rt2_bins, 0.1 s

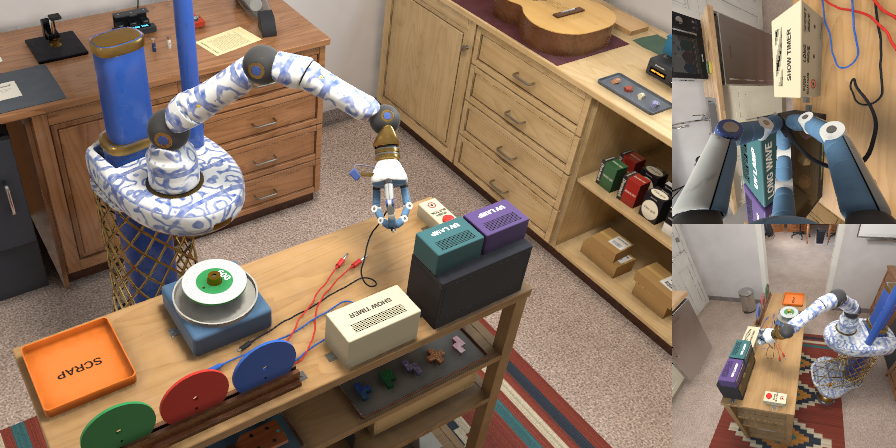R 668 214 220, 62 -43 -66, -38 57 -73, 6, tips 0 -11 143, 9 6 145, -10 6 145. Base. Camera 1576 -861 1385, -55 53 -64, 67 74 5

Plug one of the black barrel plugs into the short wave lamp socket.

0 129 151 129 129 123 136 198 128 128 129 127 128 127 128 129 127 128 128 128
